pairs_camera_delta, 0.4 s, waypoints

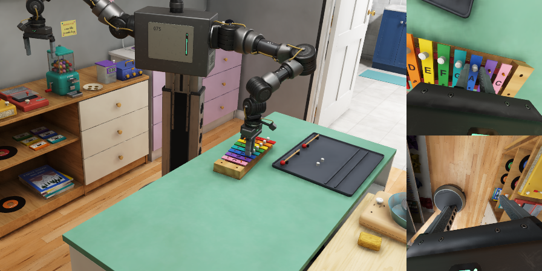R -716 -360 1883, -5 90 44, -97 -15 19, 110. L 195 67 1806, -5 89 45, -51 36 -78, 22. Base. Camera 1688, 5 -90 -44

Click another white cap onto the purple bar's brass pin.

R: position x=+0 y=+0 z=+0 | L: position x=+23 y=-49 z=-21 rotation rx=-0.1 ry=+0.0 rz=+0.0 grip=+6 | base forward=+0 left=+0 turn_left=+0.0
